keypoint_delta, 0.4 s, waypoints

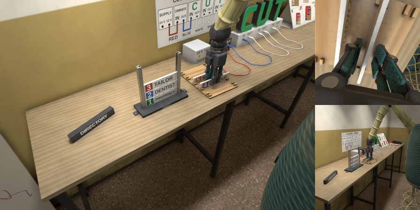R 242 565 821, 0 100 0, 48 0 -88, 30. Base. Camera 613, -3 66 75, 100 5 0

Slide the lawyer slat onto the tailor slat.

R500504500502500496498500504 B500500500
